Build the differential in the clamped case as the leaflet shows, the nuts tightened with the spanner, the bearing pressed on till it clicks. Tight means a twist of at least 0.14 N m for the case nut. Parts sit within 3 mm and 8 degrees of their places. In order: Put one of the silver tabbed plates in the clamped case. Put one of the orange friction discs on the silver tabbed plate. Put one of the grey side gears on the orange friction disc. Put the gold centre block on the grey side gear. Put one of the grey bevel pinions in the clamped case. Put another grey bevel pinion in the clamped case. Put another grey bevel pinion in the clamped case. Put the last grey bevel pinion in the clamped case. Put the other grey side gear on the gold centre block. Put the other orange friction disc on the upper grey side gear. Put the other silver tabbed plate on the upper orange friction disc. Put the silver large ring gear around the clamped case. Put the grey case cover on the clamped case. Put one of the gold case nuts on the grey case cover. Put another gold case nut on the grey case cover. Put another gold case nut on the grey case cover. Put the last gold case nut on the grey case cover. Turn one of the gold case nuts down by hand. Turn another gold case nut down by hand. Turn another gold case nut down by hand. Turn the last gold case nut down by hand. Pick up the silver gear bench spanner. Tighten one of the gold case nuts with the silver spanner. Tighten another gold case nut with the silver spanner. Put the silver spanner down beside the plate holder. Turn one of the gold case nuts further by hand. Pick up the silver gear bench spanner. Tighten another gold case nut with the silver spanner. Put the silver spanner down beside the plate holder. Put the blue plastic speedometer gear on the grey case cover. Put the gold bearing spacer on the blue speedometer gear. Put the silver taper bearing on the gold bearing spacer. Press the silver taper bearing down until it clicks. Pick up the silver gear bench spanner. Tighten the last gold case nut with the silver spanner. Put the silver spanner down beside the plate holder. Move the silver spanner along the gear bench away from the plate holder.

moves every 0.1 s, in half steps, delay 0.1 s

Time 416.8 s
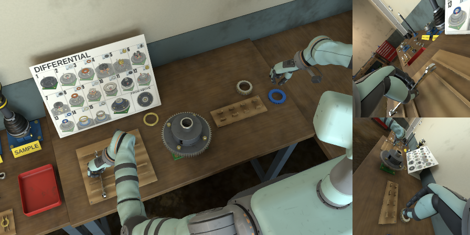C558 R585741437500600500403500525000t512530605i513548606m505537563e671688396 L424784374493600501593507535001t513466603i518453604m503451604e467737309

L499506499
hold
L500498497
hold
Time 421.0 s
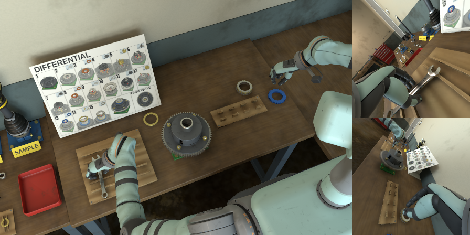C558 R585741437500600500403500525000t512530605i513548606m505537563e671688396 L424786374493600501595507530022t513477604i518442605m503441605e466737307

Li500499500
Li500498501
hold
Lt500498500i500502500m500503500
Lt500492500i500508500m500505500
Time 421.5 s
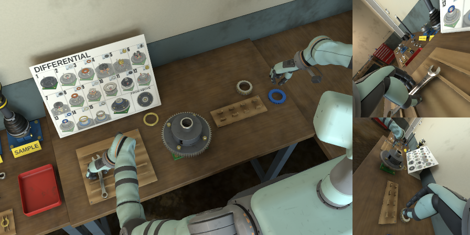C558 R585741437500600500403500525000t512530605i513548606m505537563e671688396 L424786374493600501595507530025t513480604i518441606m503442605e466737307

Lt500490500i500505500m500505500
Lt500497500i500505500m500505500
Lt500497500i500505500m500505500
Lt500499500i500502500m500501500
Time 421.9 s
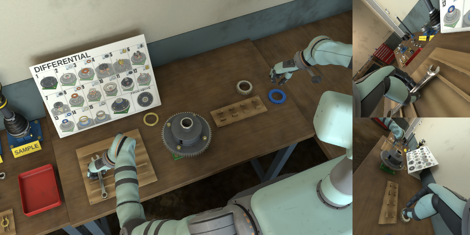C558 R585741437500600500403500525000t512530605i513548606m505537563e671688396 L424786374493600501595507530012t513473604i518448606m503448605e466737307

Lt500494498i500503498m500500499
Lt501492498i500504498m500501499
hold
Li499505499m500503499
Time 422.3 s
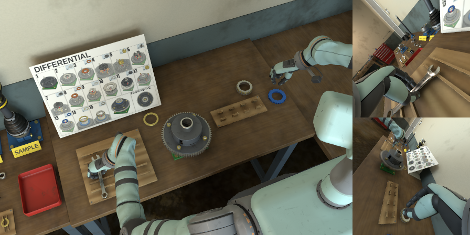C558 R585741437500600500403500525000t512530605i513548606m505537563e671688396 L424786374493600501595507530010t513471604i518449605m503448605e466737307

hold
hold
L499490499t500493498
L499484499e493492501
